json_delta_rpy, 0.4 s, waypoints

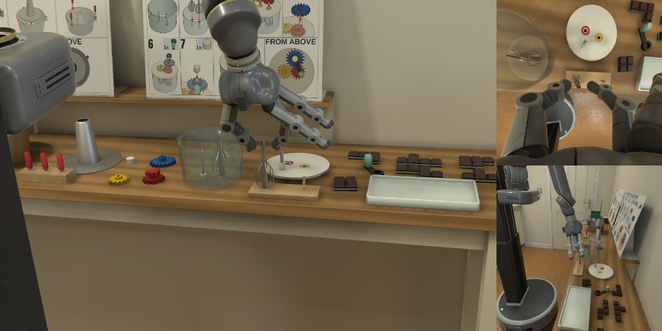R 496 -308 115, 32 -12 -94, -13 -99 8, 28, tips 0 -27 176, 30 125 157, 0 25 178, -30 125 157. Camera -629 -432 523, 92 13 -38, 12 -99 -5

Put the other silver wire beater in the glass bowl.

{"arm": {"position": {"x": -0.1, "y": 0.3, "z": -0.3}, "rotation": {"roll": -0.1, "pitch": -0.1, "yaw": 0.0}, "grip": 0.12, "thumb": {"thumb_x": 0.0, "thumb_y": 5.0, "thumb_z": 0.0}, "index": {"index_x": 0.0, "index_y": 0.3, "index_z": -0.1}, "middle": {"middle_x": 0.0, "middle_y": -5.0, "middle_z": 0.0}, "ring": {"ring_x": 0.0, "ring_y": -0.3, "ring_z": 0.5}}}
